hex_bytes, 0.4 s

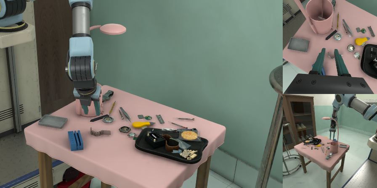R -138 743 1316, 7 87 49, 99 1 -15, 30. Camera 825, 2 45 89, 100 -4 0

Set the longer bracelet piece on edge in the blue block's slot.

7707ED8D190083861F9EE
